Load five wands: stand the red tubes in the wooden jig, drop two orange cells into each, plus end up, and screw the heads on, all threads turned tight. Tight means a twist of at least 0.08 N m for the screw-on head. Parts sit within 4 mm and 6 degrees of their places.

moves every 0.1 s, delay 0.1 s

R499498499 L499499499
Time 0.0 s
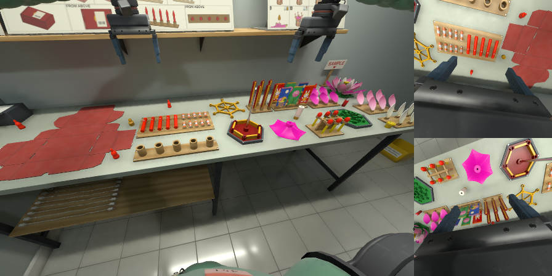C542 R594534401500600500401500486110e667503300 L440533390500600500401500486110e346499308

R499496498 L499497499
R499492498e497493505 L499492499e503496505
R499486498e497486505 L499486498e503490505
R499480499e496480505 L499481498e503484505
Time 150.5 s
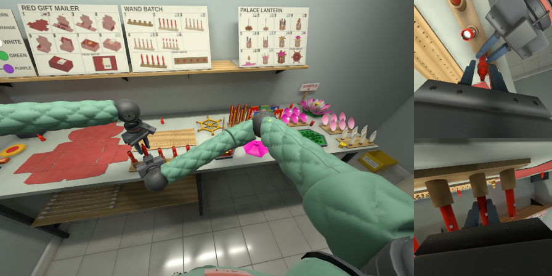C542 R423636368449531580415500447018e563589371 L424623366500600500460500408033e324541295

L501498499500454500497e500503502
L501498499500476500500
L502498499500493500497
L501500499500499500497
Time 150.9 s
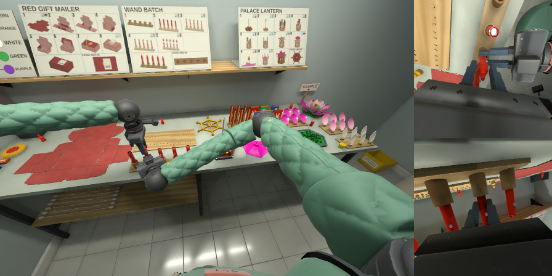C542 R423636368449531580415500447018e563589370 L424624366501600500521500402030e324542294

L501499500500500501497
L501498499500501501497
L501498499500501500497
L501498499500500500497
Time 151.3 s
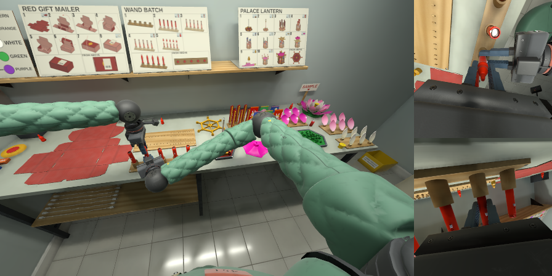C542 R423636368449531580415500447018e563589370 L424624366500600500522500402024e324542295

L501498499500500500497
hold
L501499499500500500497
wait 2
L501498499500523500500
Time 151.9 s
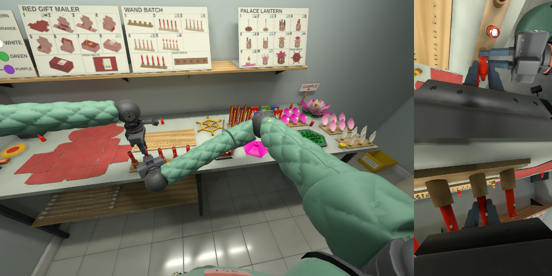C542 R423637368449531580415500447018e563589370 L424624366500600500522500402023e324542295

L501499499500546500500e502501503
L501499499500555500500
L501499499500556500500e503501504
L501499499500556500500
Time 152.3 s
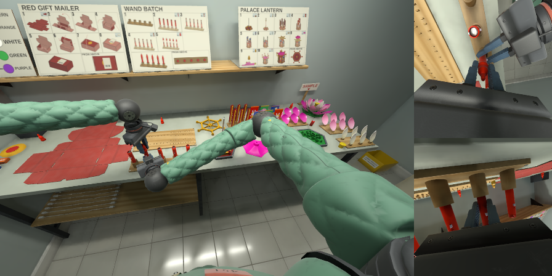C542 R423636368449530581415500447018e563589371 L424623366500600499459500409023e324541295

L501499499500556500500e500502502
L501499499501555500500
L501499499501556500500e502501503
L501499499500555500500
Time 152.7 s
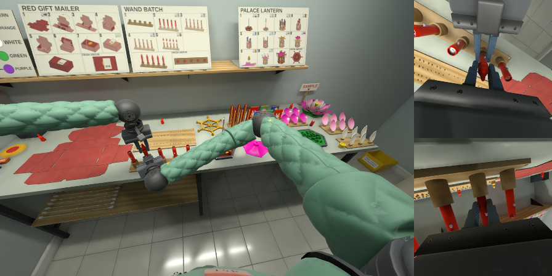C542 R423636368449531581415500447018e563589371 L424624366500600500405500468023e324542295

L502499499500556500500e502502503
L502499499500557500500
L502499499500557500500e501503503
L501499499500556500500
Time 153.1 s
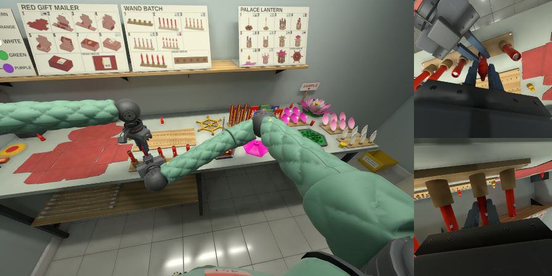C542 R423635368449530581415500447018e563588371 L424623366499600500412500548023e324541295

L501499499500556500500e502500503
L502499499500556500500
L502499499500556500500e502502503
L502499499500555500500
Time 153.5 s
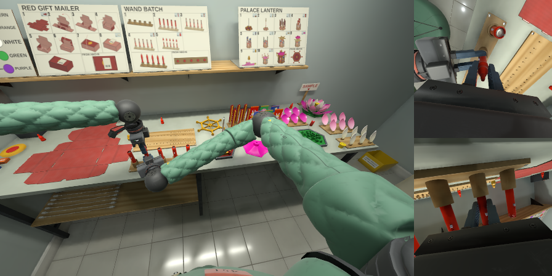C542 R423636368449530581415500447018e563589371 L424624366499600500477500597023e324541295

L502499499500556500500e500503502
L501499499500556500500
L501499499500556500500e501501502
L501499499500556500497
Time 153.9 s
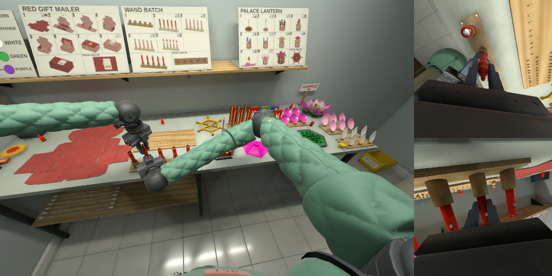C542 R423636368450530581415500447018e563589370 L424625366500600500555500583023e324542295

L502498499500557500500e502501503
L501498499500556500500
L501498499500557500500e502500503
L501498500500557500500
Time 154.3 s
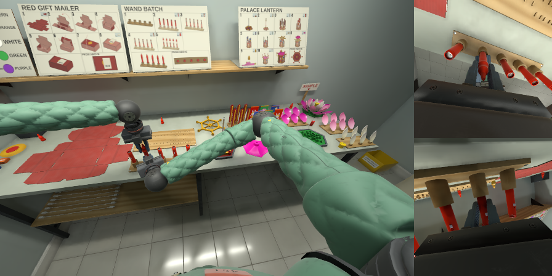C542 R423636368449531581415500447018e563589371 L424624366500600500599500516023e324541295

L502498500500558499500e500502502
L502499499500557499500
L502498499501540500500
L502499499501518500500
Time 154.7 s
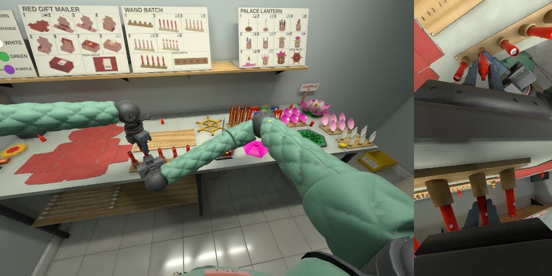C542 R423636368449530581415500447018e563589370 L424625366500600500580500440023e324541295

hold
hold
R501498500500499500518 L501498499500500500517
hold
hold
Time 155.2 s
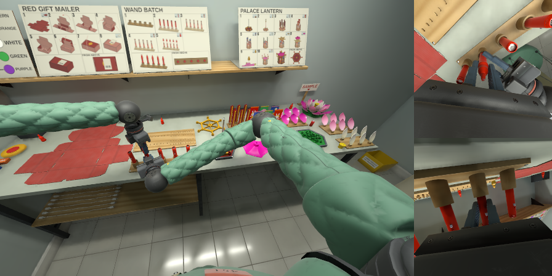C542 R423636368449531581415500447018e563589370 L424625366500600500575500434023e324542295

R501499499
R502498496 L501496499
R506495490 L501488499e501495501
R513492483 L501477499e503489501
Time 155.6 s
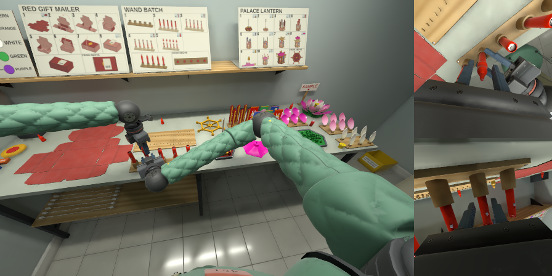C542 R423636367449531580416500446036e563589370 L424624366500600500575500434040e324542294

R522489476e511500500 L501467502500498500500
R531489476e519496500 L501466506500493500500
R540492487e535494499 L500477515501484500500
R544496499e544494497 L499494525503474500500
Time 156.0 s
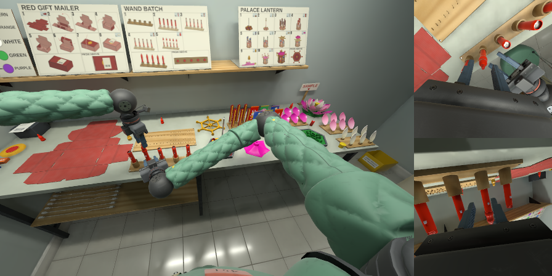C542 R431632359449531580416500446036e568588371 L424612368501600500578500437040e324535293

R536499505e539494497 L498507536504463499500
R524499504 L497512545505454499500
R512499501501500499500 L496515552506448498500
L496515554507445496500e517513527
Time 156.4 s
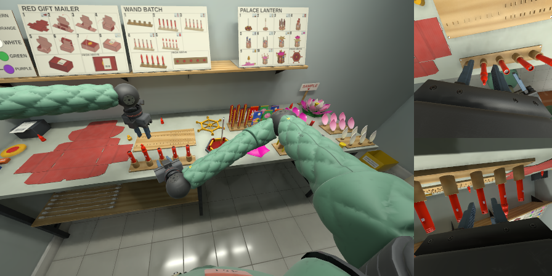C542 R446632359449531580416500446036e583586369 L422613382500600505599501484040e327535299

R500498499500500500500 L496515553508445494500e518511526
L496515554508444494500e520511527
L496515554508445493500e521517528
L497514555508445491500e522518528
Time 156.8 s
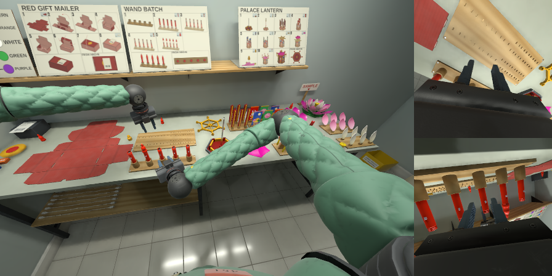C542 R447631359449531580416500446036e584585369 L421621405499599515579492561040e334539309

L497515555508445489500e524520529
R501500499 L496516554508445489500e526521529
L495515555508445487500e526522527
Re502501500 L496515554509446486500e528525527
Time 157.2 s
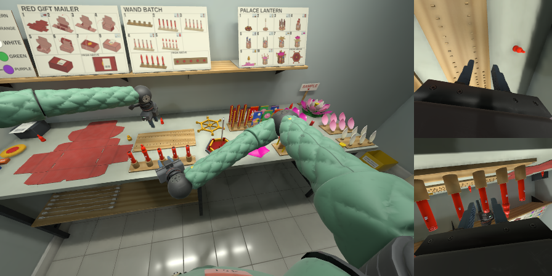C542 R447632359449531580416500446036e584586369 L419628429498597523508477597040e343546319

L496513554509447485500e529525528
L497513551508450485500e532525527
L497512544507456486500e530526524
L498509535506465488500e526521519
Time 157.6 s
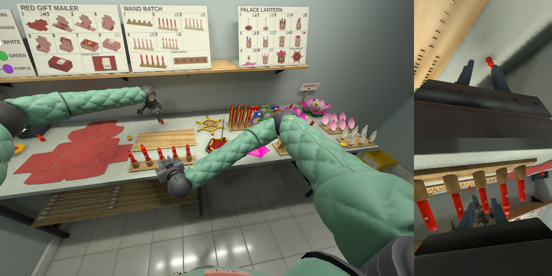C542 R447632359449531580416500446036e584585368 L417635452497595532434474571040e353554328

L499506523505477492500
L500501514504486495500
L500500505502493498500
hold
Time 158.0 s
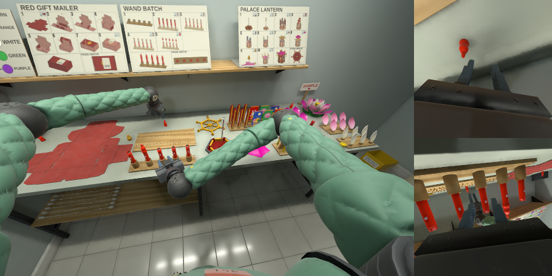C542 R446632359449531580416500446036e583585368 L416638463497593537410482539040e359559333

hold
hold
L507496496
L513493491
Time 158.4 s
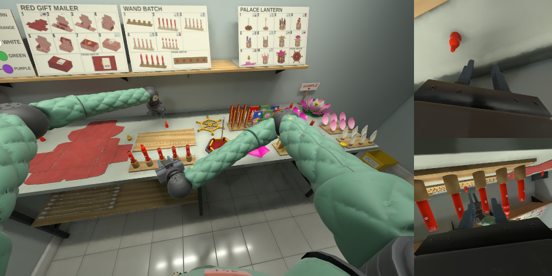C542 R446632359449531580416500446036e583585368 L416638464496593537409482537040e360559333

L520493485500501499500
L522495482
L518501483500500499500
L512505486e504505503
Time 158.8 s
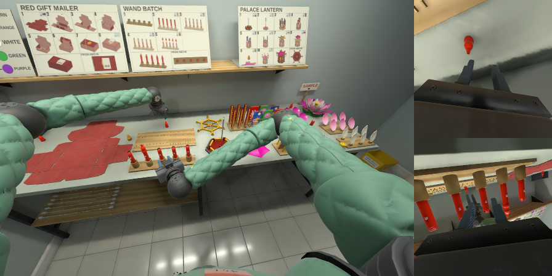C542 R446632359449531580416500446036e583585368 L423637458498593537409483538040e358558332

L506505492
L503500497
hold
hold
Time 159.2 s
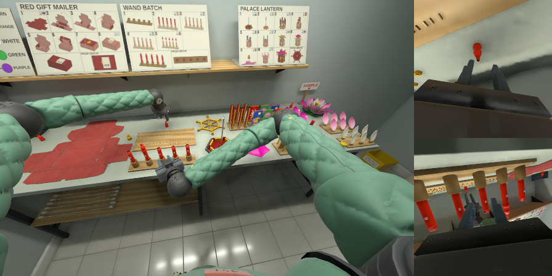C542 R446631359449531580416500446036e583585369 L426638455498593537409483537040e357557332

hold
hold
L501498499
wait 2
L505498494500501500500
L508500490498501499500
L506507491490500499500
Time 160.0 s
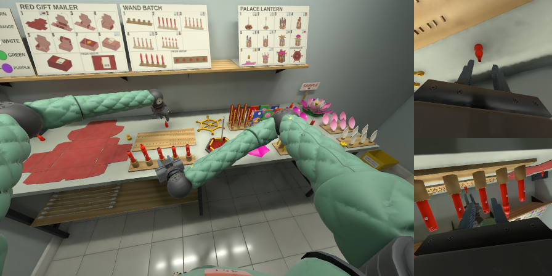C542 R446631359449531580416500446036e583585369 L427638453499593537409483538040e357557331

L503515496482500500500
L502521499477500499500
L501522499477500499500e544519526
L501518498485500499500
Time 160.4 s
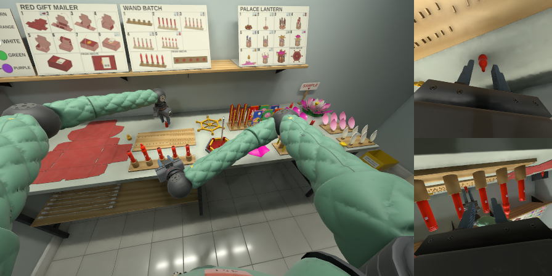C542 R446631359449531580416500446036e583585369 L427645452500599511409496541040e365561337

L502514498493500500500
L500508498
L501500499500500500460
hold
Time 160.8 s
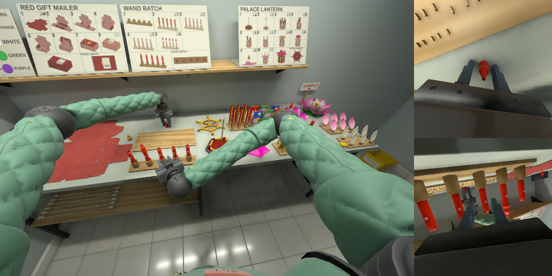C542 R446631358449531580416500446036e583585368 L428651452500600500409500541040e372565341

hold
hold
R500499500 L501498499501500501500
R497501505 L501492499505500501500
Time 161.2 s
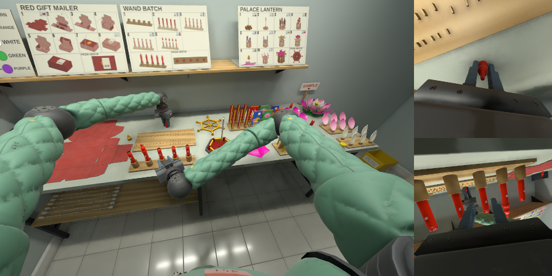C542 R446631359449531580416500446036e583585368 L428651452501600500409500541022e372565341

R493503511 L500485499511500501500
R489505516e497498501 L500474499518500501500
R487506519e495496502 L500466497523499501500
R488505518 L502467491520495499500
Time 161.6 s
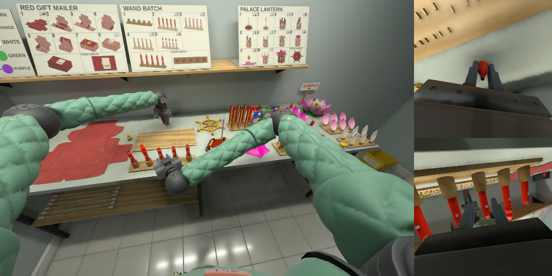C542 R443634364449531580416500446036e582586368 L428644452499598520409491540022e365562336

R491505514 L504474482513489496500
R496502508 L507480470504479493500e485495489
Re501500500 L508482458497471490500e485495488
L510481447493465488500e484497487
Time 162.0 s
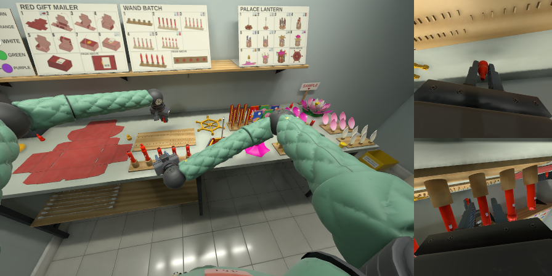C542 R440635370449531580416500446036e580585369 L429633443499594534402492516022e353554328

L510479440492460487500e483497485
L510481437492457488500e484500485
L511478435491455489500e484500485
L512480436491455490500e487499486
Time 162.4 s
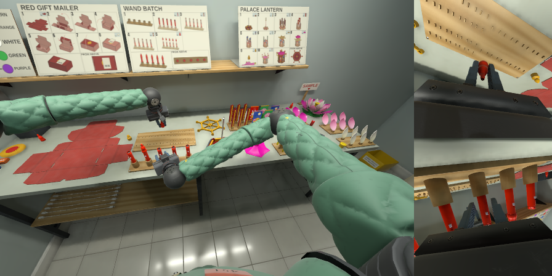C542 R440636370449531580416500446036e580585369 L433626418499597524410509458022e343553320

Re501500500 L512480437491455491500e488498487
R501499500 L512479436491455493500e488499487
L511479435490455494500e489498487
L510480439491457496500e492496490
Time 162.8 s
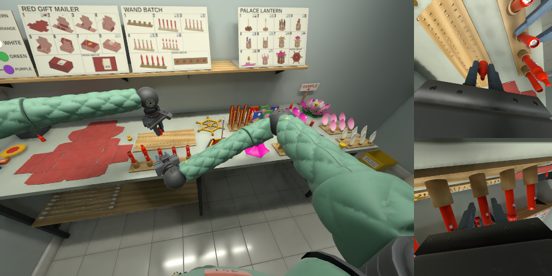C542 R440637370449531580416500446036e580586369 L437619391499599512455510411022e336552312

L510483445492461497500e493497491
L508487459493471498500
L506494471495480499500
L503504485497490500500
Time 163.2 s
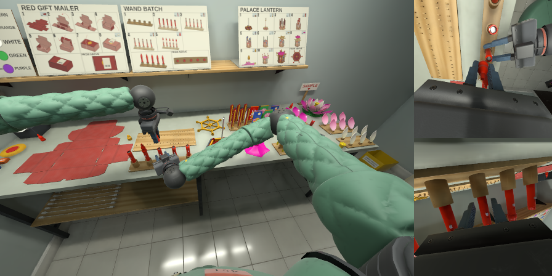C542 R440635370449531580416500446036e580585370 L440612371500600502504502400022e332548307

L502511494498496500500
L501508498
L501502499
hold
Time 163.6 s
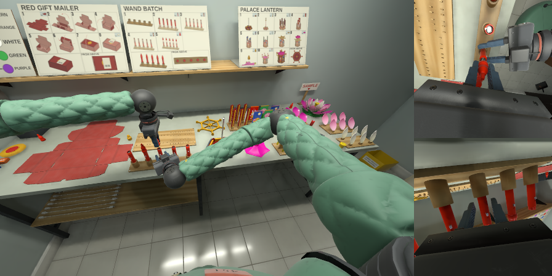C542 R440636370449531580416500446036e580585369 L440615369500600500510500401022e332550307

hold
R501498499500500500464
hold
hold
hold
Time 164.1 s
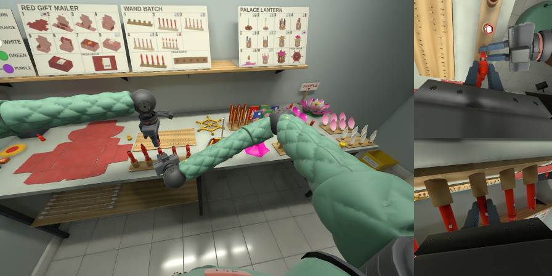C542 R440635370449531580416500446019e580585370 L440615369500600500510500401022e332550307

hold
hold
L502505499500500500506
L502511499
L501514499501500500500
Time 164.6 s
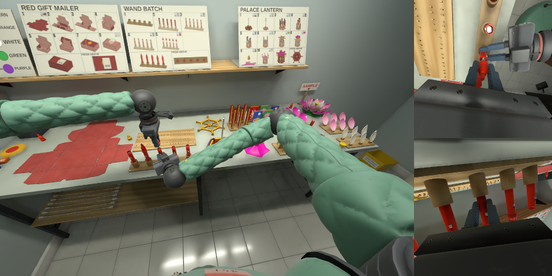C542 R440635370449531580416500446018e580585370 L440616369500600500510500401022e332550307

L501512499
L501509499
L501506499
L501503499
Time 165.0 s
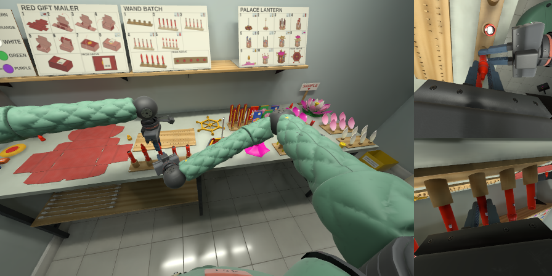C542 R440635370449531580416500446018e581585370 L441622369500600501510501401022e332553307

L501503499500503500500
L501503499500522500500e502500503
L501503499500544500500
L501503499500554500500
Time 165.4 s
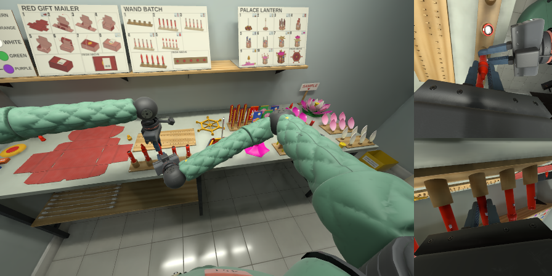C542 R439636371449531580416500446018e580585370 L440622369500600501497501400022e332553307

L501503500500557500500e502503503
L501503500500556500500
L501503500500556500500e502501503
R501499499 L501503499500557500500
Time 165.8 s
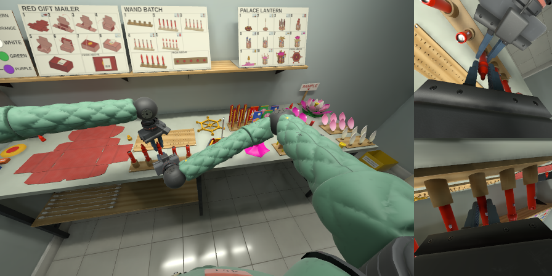C542 R440636371449531580416500446018e580585370 L440623369501600501426501432022e332553307

Re499501500 L502503499500557500500e503500504
L502503499500558500500
L502503500500558500500
L502502500500558500500e502503503
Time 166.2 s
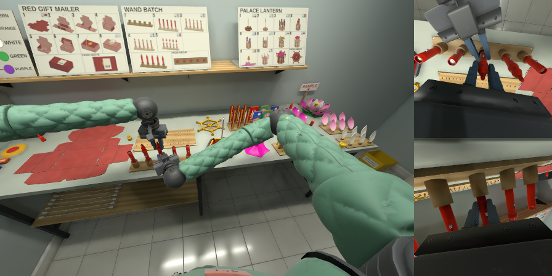C542 R440636371449531580416500446018e580585370 L441623369501600500400501508022e332552308

L502502499501557500500
L502502499501557500500e504500504
L502502499500557500500
L502502499500556500500e502501503
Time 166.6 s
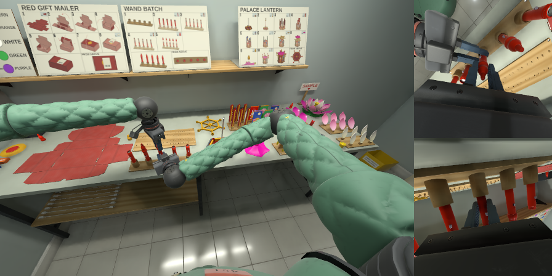C542 R440635371449531580416500446018e580585370 L441622369500600500440500580022e332550308

L502502499500557500500
L502502499500556500500e502502503
L502502499500556499500
L502502499500557499500e503502503
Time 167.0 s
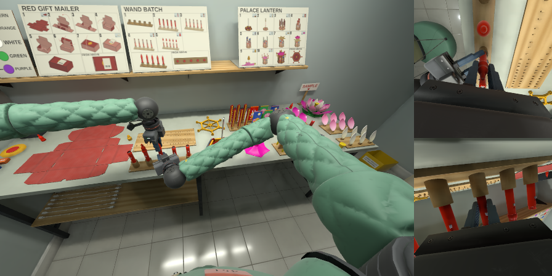C542 R440635371449531580416500446018e580585370 L441623369500600499517501599022e332550308

L502502498500557500500
L502502498500556500500e502501503
L502502498500557500500
L502502498500558500500e502502503
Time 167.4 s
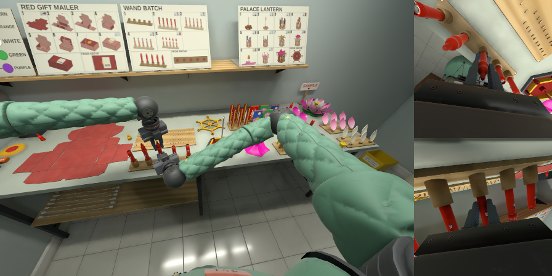C542 R440635370449531580416500446018e580585370 L441622369499600499584501554022e332549308

R501499499500500500500 L502502498500557500500
L501502499500557499500e501501501
L501502499499558499500
L501502499500557500500
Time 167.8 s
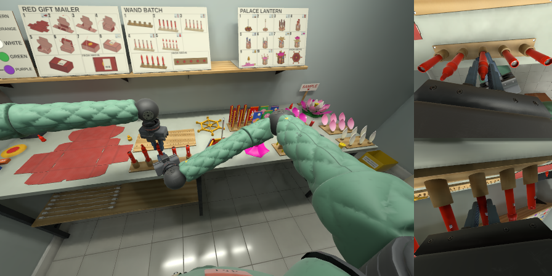C542 R440636370449530580416500446018e580585370 L441623369499600500597501475022e332549308

L501502499500541500500e501502502
L501502498500517500500
hold
hold
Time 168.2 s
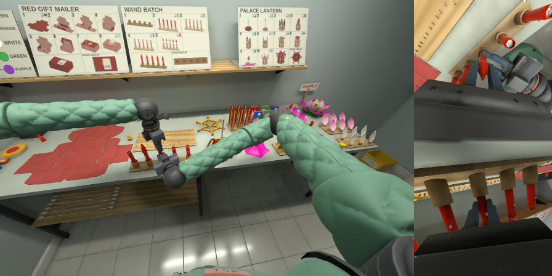C542 R440636370449531580416500446018e580585370 L440624369500600501568501426022e332549308

L501502499499500500511
hold
hold
hold
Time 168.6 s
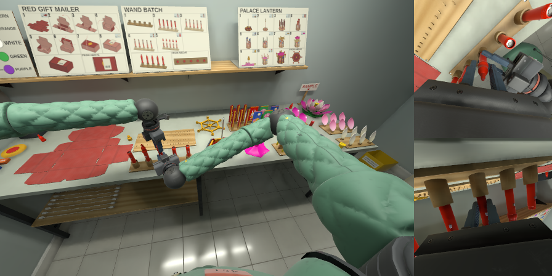C542 R439636370449531580416500446018e580585370 L440624369500600500568500426033e332549308

hold
L502497499500484500500
L502497499500462500500
L501498499500447500500e503503503
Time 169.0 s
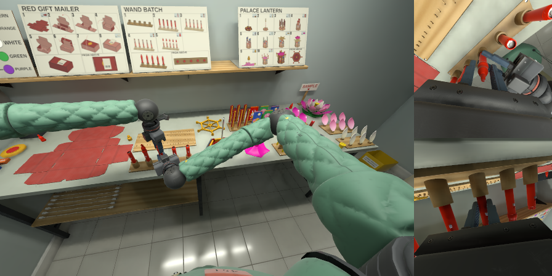C542 R440636370449531580416500446018e580585370 L441624369500600500573500432033e332549308

L501498499500445500500
L501497500500445500500
L501498499500443500500e503504503
L501498500500443501500
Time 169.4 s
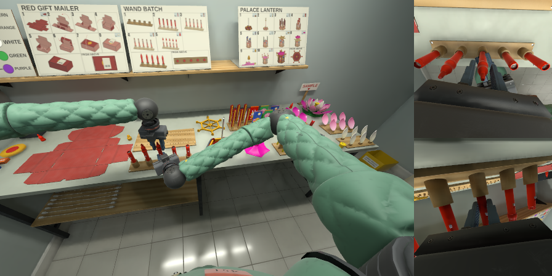C542 R440635370449531580416500446018e580585370 L441623369500600499600500504033e332550308

L501498500500444501500e502503503
L501499499500444500500
L501498499500444500500e500503501
L501498499500445500500
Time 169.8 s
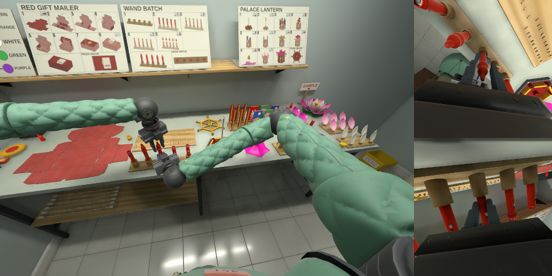C542 R440635370449531580416500446018e580585370 L441623369500600500563500578033e332550308

L502499499500445500500e501502502
L501500499500445500500
L501498499500443501500
Re500501501 L501499499500444501500e502504503
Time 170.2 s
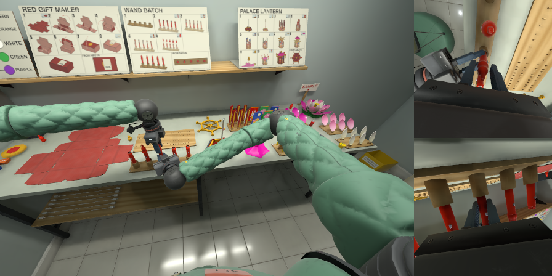C542 R440637370449531580416500446018e580586370 L441624369501600500486500599033e332551307

L502499499500443500500
L501498499500443500500e500503501
L501498499500444500500
L501499499500445500500e503503503
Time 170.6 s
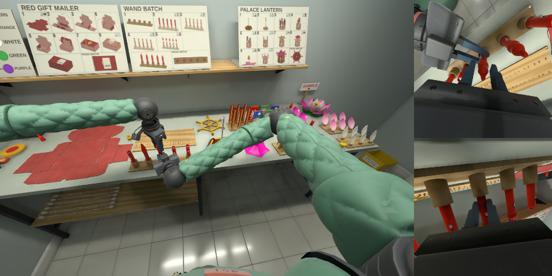C542 R440636370449531580416500446018e580585370 L441623369500600500417500556033e332551307

L501499499500444500500
L501498500500445500500
L501498500500443500500e501505502
L501499499500443500500
